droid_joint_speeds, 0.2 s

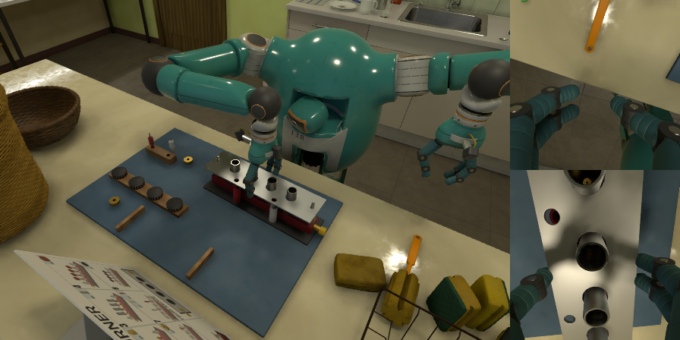R joints 97 53 -67 114 -81 93 100, 388 -90 99, -4 0 -100, -96 29 4, 84, tips 0 -52 146, 12 49 147, -12 49 147. L joints 126 103 -94 130 -64 92 -37, 319 314 190, 0 0 -100, 3 -100 0, 32, tips 0 25 145, 12 -24 147, -12 -24 147. Torso joints 468. Base. Camera 970 66 683, -71 -21 -67, -31 95 2

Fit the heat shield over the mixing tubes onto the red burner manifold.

[-0.01, -0.01, -0.01, 0.00, -0.02, -0.01, 0.00, 0.45, 0.000, -0.144, 0.036, 0.000, 0.122, 0.024, 0.000, 0.112, 0.023, 0.00, 0.00, 0.00, 0.00, 0.00, 0.00, 0.00, 0.75, 0.000, 0.000, 0.000, 0.000, 0.000, 0.000, 0.000, 0.000, 0.000, 0.000, 0.000, 0.000, 0.00]
